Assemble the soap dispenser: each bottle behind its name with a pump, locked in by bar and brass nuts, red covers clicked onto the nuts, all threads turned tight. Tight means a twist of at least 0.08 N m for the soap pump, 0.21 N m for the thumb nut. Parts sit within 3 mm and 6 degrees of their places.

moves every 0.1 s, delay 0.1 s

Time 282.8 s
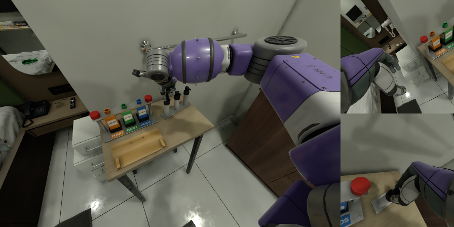C545 R496586361500600503530497595009t515529624i515563626m506543575r490540566e562530322 L408562273500600501548501412047t515484625i524422626m506422625r490460566e385532186 E471545

R500484500500499500500t501514495i502485494m500500497r500500497
R500469500t502519494i503482493e500483499
R500458499t502519494m500500497r500500497
R498456498t502520494i503482494m500500497r500500497
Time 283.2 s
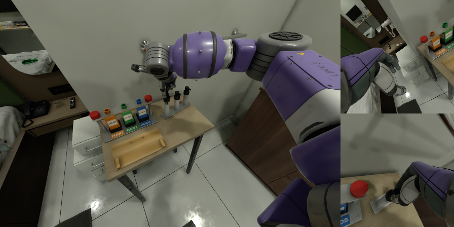C545 R496581361500600503529497596007t515530624i516560625m506544573r490540564e562526321 L408562273500600501548501412047t515484625i524422626m506422625r490460566e385532186 E471545

R494460497500501500500m500500497
R482473492500501499500t502520493i503481493m500500497r500500497
R468482485500502499500m500500497r500500497
R456488478m500500497e457483501
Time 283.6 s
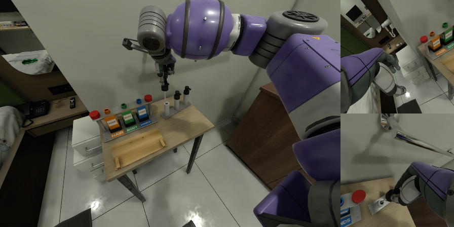C545 R493563359500600503530497595006t515531624i515561625m506544569r490540561e559519321 L408561273500600501548501412047t515484625i524422626m506422625r490460566e384531186 E471545

R452490476500502500500i504480492m500500497r500501497e452478497
R449489474500503500500e448474492
R449490475500503500500m500500497e446474487
R447489476500503500500r500501499e445477483
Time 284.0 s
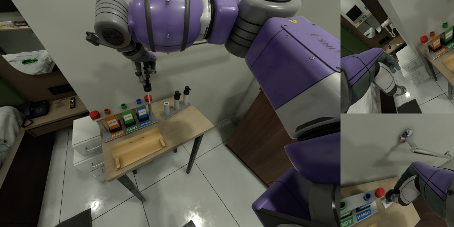C545 R477559351501600503532497595006t515531624i516561625m506544566r490541557e541511320 L408561273500600501548501412047t515484625i524422626m506422625r490460566e385531186 E471545

R448490478500503500500
R447489481500503501500m500501499r500502499
R447491484500503501500
R449492489
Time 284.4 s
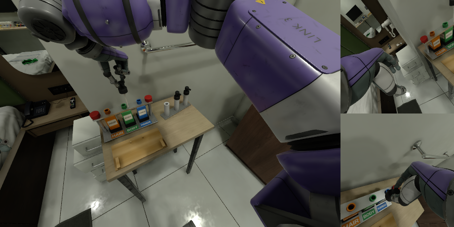C545 R453555341501600502537497593006t515531624i518561625m506544563r490542556e518506313 L408562273500600501548501413047t515484625i524422626m506422625r490460566e385532186 E471545

R456496493501501500500
R468501496501501500500
R483505498
R493505500t504520494
